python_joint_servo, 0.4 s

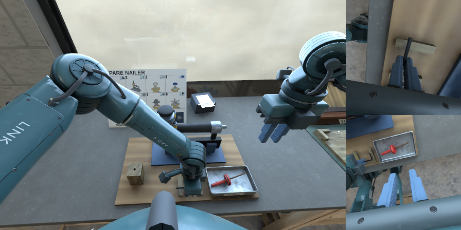R joints 84 68 -68 128 -81 104 -119, 341 -267 294, 0 0 -100, -1 -100 0, 22. L joints 97 -12 -132 94 -85 46 12, 325 -72 43, 1 0 -100, 100 -1 1, 5. Torso joints 459. Base. Head -3 42. Camera 113 -4 593, 74 -4 -67, -5 -100 0
right.servo_j([1.462, 1.190, -1.187, 2.237, -1.421, 1.819, -2.078])
right.gripper.move(0.022)
left.servo_j([1.689, -0.218, -2.302, 1.641, -1.488, 0.808, 0.208])
left.gripper.move(0.005)
torso.move(0.459)
base.move(0.000, 0.000, 0.000)
head.move(-0.052, 0.739)

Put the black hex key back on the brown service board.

right.servo_j([1.458, 1.191, -1.189, 2.239, -1.425, 1.815, -2.078])
left.servo_j([1.619, -0.204, -2.292, 1.611, -1.554, 0.836, 0.217])
torso.move(0.460)
